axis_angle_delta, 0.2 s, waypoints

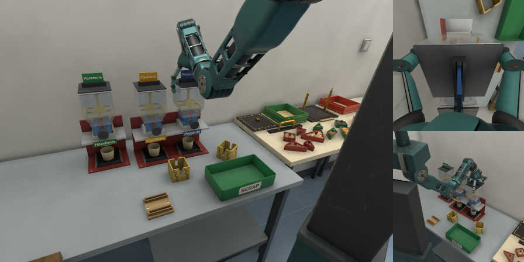R 552 -224 317, -1 2 -100, -61 79 2, 125, tips 0 -74 153, 64 37 153, -55 32 156. Base. Camera -94 402 611, 60 -64 -49, -71 -70 4

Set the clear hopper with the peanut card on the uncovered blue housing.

position: 0.0 0.0 0.0; gripper: 14.0; thumb: 0.0 -0.5 0.0; index: 0.7 0.4 0.0; middle: -0.9 0.5 -0.2
base: 0.0 0.0 0.0
